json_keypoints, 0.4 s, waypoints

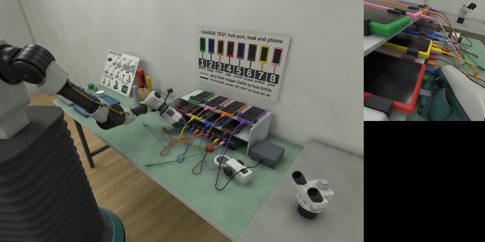R 408 -619 767, 28 -35 -90, -70 -71 6, 4, tips 16 33 106, 18 59 108, 6 46 62, -10 43 55, -22 42 50. Base. Camera -635 -709 1442, 85 8 -52, 7 -100 -4
{"arm": {"points": [374.8, -577.0, 874.8, 416.4, -610.0, 766.6, 399.6, -627.1, 767.9], "thumb": [15.7, 33.3, 106.2], "index": [18.2, 59.1, 108.4], "middle": [6.4, 45.7, 62.1], "ring": [-10.0, 43.1, 55.3], "little": [-21.9, 41.8, 50.4]}, "base": [0.0, 0.0, 0.000]}

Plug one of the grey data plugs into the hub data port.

{"arm": {"points": [371.9, -574.4, 890.1, 416.9, -603.3, 781.4, 393.9, -627.1, 783.3], "thumb": [16.5, 27.6, 106.7], "index": [17.0, 69.3, 107.5], "middle": [6.4, 43.7, 69.2], "ring": [-9.9, 41.7, 59.8], "little": [-22.0, 40.5, 54.6]}, "base": [0.1, -0.1, 0.000]}
